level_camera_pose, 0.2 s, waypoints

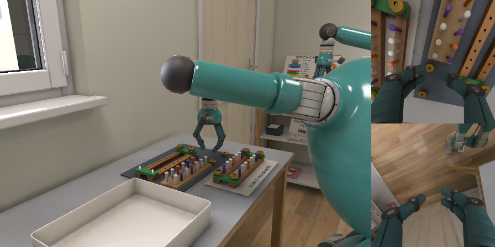R 612 200 1305, 0 100 0, -80 0 -60, 30, tips 0 -24 145, 12 23 147, -12 23 147. L 78 367 1006, -1 100 0, -92 -1 39, 29, tips 0 24 145, 12 -23 147, -12 -23 147. Base. Camera 445, -1 27 96, 100 2 0
R653550576500600500420500440030t500500500i500500500m500500500 L520592501499600500408499539029t500500500i500500500m500500500 B500500500

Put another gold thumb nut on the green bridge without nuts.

L522595503500600500405500530029m500501500
